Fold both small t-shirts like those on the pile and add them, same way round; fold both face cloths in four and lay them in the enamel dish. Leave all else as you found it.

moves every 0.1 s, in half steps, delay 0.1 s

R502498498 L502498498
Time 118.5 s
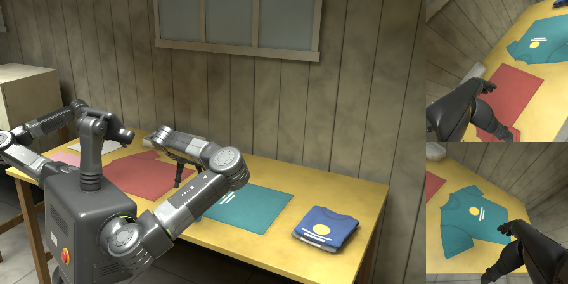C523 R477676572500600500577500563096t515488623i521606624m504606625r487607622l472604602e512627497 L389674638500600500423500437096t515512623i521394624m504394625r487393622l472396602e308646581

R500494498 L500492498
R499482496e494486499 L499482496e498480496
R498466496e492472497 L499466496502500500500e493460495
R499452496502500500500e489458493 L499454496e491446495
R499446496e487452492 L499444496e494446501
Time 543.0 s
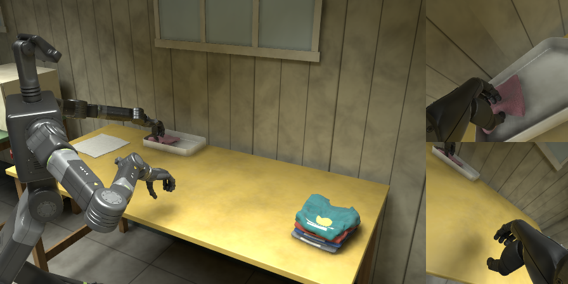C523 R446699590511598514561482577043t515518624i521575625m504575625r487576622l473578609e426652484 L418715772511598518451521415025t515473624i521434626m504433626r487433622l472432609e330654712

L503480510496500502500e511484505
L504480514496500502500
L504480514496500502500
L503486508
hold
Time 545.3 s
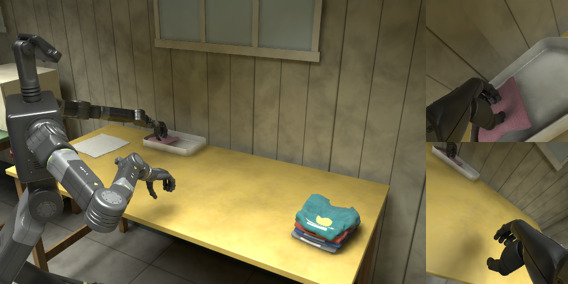C523 R446699590511598514561482577043t515518624i521575625m504575625r487576622l473578609e426652484 L421718774513597520446524419024t515473624i521434626m504433626r487433622l472432609e333655711

L493496491
L493496491
L493498489
L493498489
L491498491
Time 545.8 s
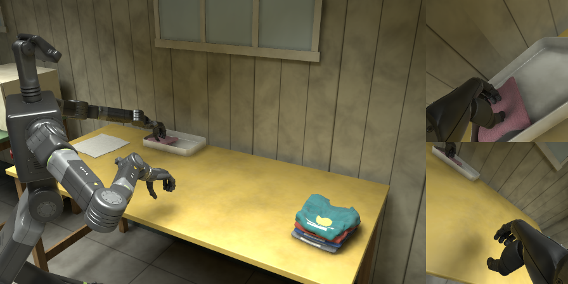C523 R446699590511598514561482577043t515518624i521575625m504575625r487576622l473578609e426652484 L419718772513597520446524419024t515472625i521434626m504433626r487433622l472432609e329655712

L491498491
L493498491
L495498493t500501500
L497498494
L498498496t501502500
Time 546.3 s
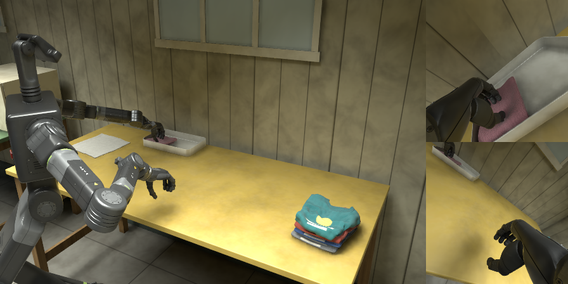C523 R446699590511598514561482577043t515518624i521575625m504575625r487576622l473578609e426652484 L417718770513597520446524419024t515472625i521434626m504433626r487433622l472432609e327655712

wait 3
L498498498
L498498496498500500500
L497498494496500502500t499501500
L497498494496500502500
L497498494496500502500
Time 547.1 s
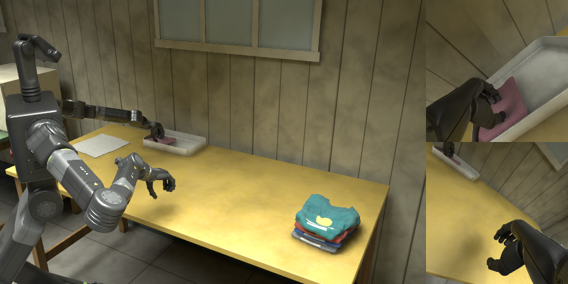C523 R446699590511598514561482577043t515518624i521575625m504575625r487576622l473578609e426652484 L417718769512598518446522419025t515473625i521434626m504433626r487433622l472432609e327654712

L497498494495500505500t500501500
L497498494495500505500
L497498494494500503500t500501500
L495498495496500502500
L495496495496500502500
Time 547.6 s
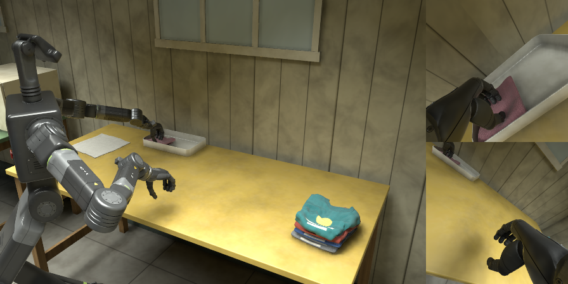C523 R446699590511598514561482577043t515518624i521575625m504575625r487576622l473578609e426652484 L416719768510599514445517418025t515473624i521434626m504433626r487433622l472432609e327653713

L497496494496500502500
L499498496496500502500t500501500
L499498496
hold
hold
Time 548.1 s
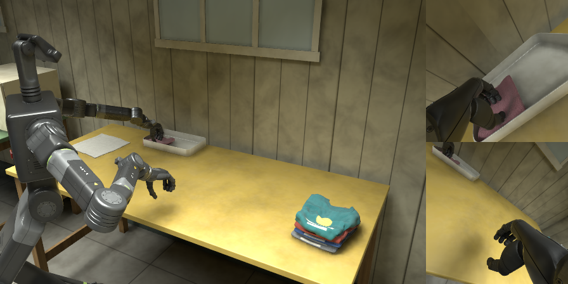C523 R446699590511598514561482577043t515518624i521575625m504575625r487576622l473578609e426652484 L415718767508599511445514418025t515473624i521434626m504433626r487433622l472432609e327653713

hold
L501494504502500498500
L503490508504500498500
L505486507504500498500t499500500
L505482505506500497500t500499500
L502478502506500497500
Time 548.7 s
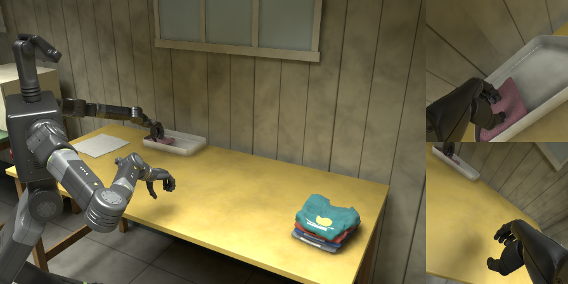C523 R446699590511598514561482577043t515518624i521575625m504575625r487576622l473578609e426652484 L416716769509599514445517418025t515473624i521434626m504433626r487433622l472432609e327653713

L500474500505500495500
L501472496505500495500
L501472494506500497500
L501472494504500498500e491486505
L501472494504500498500
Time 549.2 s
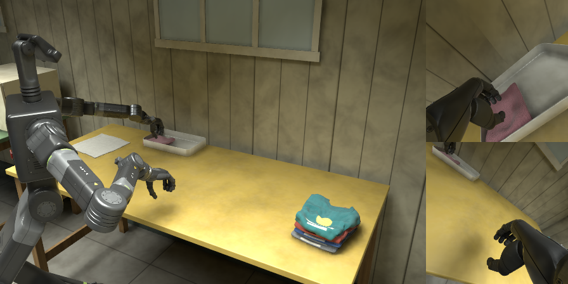C523 R446699590511598514561482577043t515518624i521575625m504575625r487576622l473578609e426652484 L417710768512598518446522419024t515472624i521434626m504433626r487433622l472432609e325651714

L501476494
L503480494502500498500
L502486498
L500492498
hold
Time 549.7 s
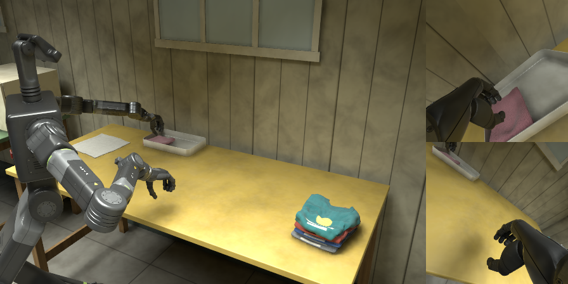C523 R446699590511598514561482577043t515518624i521575625m504575625r487576622l473578609e426652484 L417706768514597520446524419024t515472624i521434626m504433626r487433622l472432609e323649714

hold
hold
R505500505 L503492490500504502500t500506500i500495500m500495500r501494500l500494500
R507500511500502500500 L503484479500508502500t500509500i500491500m500491500r501491500l500491500
R512500515 L505478473498510500500
R512502517498502500500 L506476469498510500500r500496500
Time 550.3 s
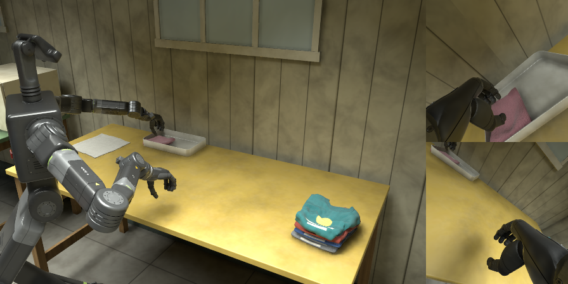C523 R448699592511598514562483577043t515518624i521575625m504575625r487576622l473578609e427654487 L418704764514597519442523422039t515480624i521426626m504426626r488425622l472424609e322648715

R512502519498504500500 L508474467498510502500
R515502520 L510478464498512502500
R517502522500504500500 L511484462496512502500
R517502524500504502500 L515488458496512502500
R517502524498504502500 L516494454498514502500
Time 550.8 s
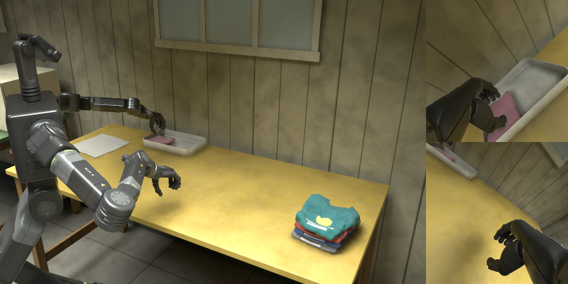C523 R451700597510599512564484575043t515518624i521575625m504575625r487576622l473578609e431658493 L421699755514598515434521427042t515481624i521425626m504424626r488424622l472423609e321646715

R519502526498504500500 L518496451498514502500
R520504528500504500500 L520500451496514502500
R520504530500504500500 L523498447496516502500e510498501
R522504529498504500500 L525498444498516502500e512498500
R522504529498504502500 L527498442498516502500e516502498
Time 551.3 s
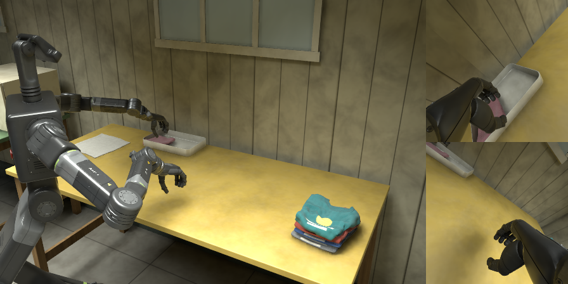C523 R457701605510599510567486573043t515518624i521575625m504575625r487576622l473578609e434662503 L426700742514598512425518436042t515481624i521425626m504424626r488424622l472423609e323646715

R522502531500504502500 L529500440498514502500e522504497
R522504531500506500500 L530500438498516502500e522506497
R522504531498506500500 L532500437498516502500
R522502531498506500500 L531500440498516502500
R522502533498504500500 L532498437498516502500
